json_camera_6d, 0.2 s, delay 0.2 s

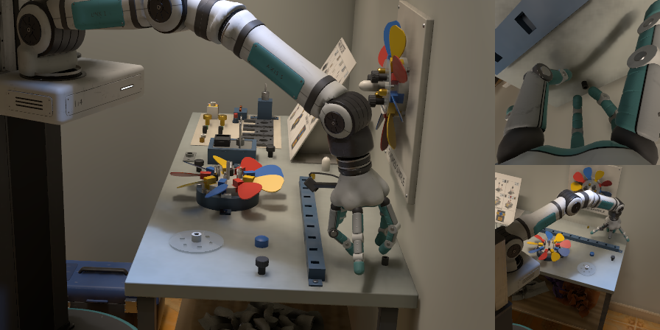R 222 147 1430, 21 93 32, 98 -21 -2, 40, tips 0 -29 146, 113 -36 130, 16 22 146, -16 22 147, -113 -36 129. Camera 614, 3 -95 -31
{"arm": {"position": [0.222, 0.147, 1.430], "rotation": [-0.046, -0.313, 0.949, 0.978, -0.209, -0.022], "gripper": 0.040, "thumb": [0.000, -0.029, 0.146], "index": [0.113, -0.036, 0.130], "middle": [0.016, 0.022, 0.146], "ring": [-0.016, 0.022, 0.147], "little": [-0.113, -0.036, 0.129]}}

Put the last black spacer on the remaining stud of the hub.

{"arm": {"position": [0.223, 0.147, 1.431], "rotation": [-0.046, -0.311, 0.949, 0.977, -0.210, -0.022], "gripper": 0.039, "thumb": [0.000, -0.026, 0.147], "index": [0.113, -0.036, 0.130], "middle": [0.016, 0.022, 0.146], "ring": [-0.016, 0.022, 0.147], "little": [-0.113, -0.036, 0.129]}}
